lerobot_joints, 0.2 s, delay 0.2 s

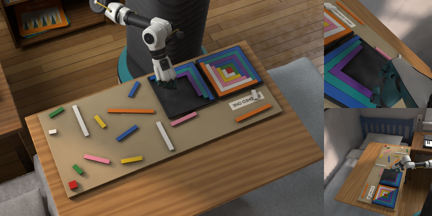R joints -6 38 118 20 -72 30, 422 -382 49, -1 0 -100, 98 -22 -1, 13, tips 18 27 107, 17 66 107, 7 43 74, -10 40 66, -21 39 60. Torso joints 347. Base. Camera 1146 -1094 1563, -37 35 -86, 64 77 4
{"j1.pos": -5.7, "j2.pos": 38.0, "j3.pos": 118.0, "j4.pos": 20.5, "j5.pos": -72.4, "j6.pos": 30.4, "grip.pos": 13, "thumb_x.pos": 17.7, "thumb_y.pos": 27.0, "thumb_z.pos": 106.6, "index_x.pos": 17.3, "index_y.pos": 66.5, "index_z.pos": 107.4, "middle_x.pos": 6.6, "middle_y.pos": 43.0, "middle_z.pos": 74.0, "ring_x.pos": -9.8, "ring_y.pos": 39.9, "ring_z.pos": 65.8, "little_x.pos": -21.5, "little_y.pos": 38.8, "little_z.pos": 59.6, "t1.pos": 346.9, "forward.pos": 0.0, "left.pos": 0.0, "turn_left.pos": 0.0}

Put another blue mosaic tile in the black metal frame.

{"j1.pos": -1.6, "j2.pos": 55.5, "j3.pos": 99.0, "j4.pos": 44.9, "j5.pos": -55.9, "j6.pos": 16.9, "grip.pos": 13, "thumb_x.pos": 17.7, "thumb_y.pos": 27.4, "thumb_z.pos": 106.7, "index_x.pos": 17.2, "index_y.pos": 66.5, "index_z.pos": 107.4, "middle_x.pos": 6.6, "middle_y.pos": 43.1, "middle_z.pos": 74.2, "ring_x.pos": -9.9, "ring_y.pos": 39.8, "ring_z.pos": 65.7, "little_x.pos": -21.3, "little_y.pos": 38.7, "little_z.pos": 59.7, "t1.pos": 346.9, "forward.pos": -0.1, "left.pos": 0.1, "turn_left.pos": 0.0}
